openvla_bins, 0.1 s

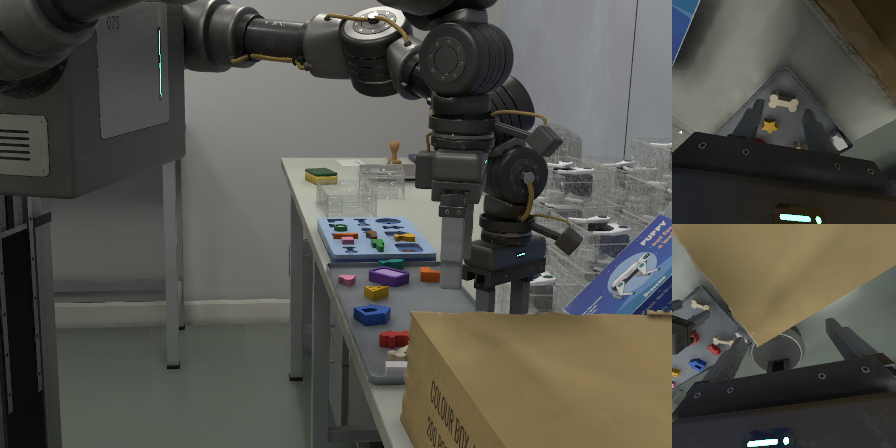R 126 39 958, -2 98 22, -22 21 -95, 110. L 215 138 1193, -1 98 22, -76 14 -64, 54. Camera 452, 2 -98 -22

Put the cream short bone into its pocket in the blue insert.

128 128 128 128 128 128 255 128 132 129 128 128 128 125
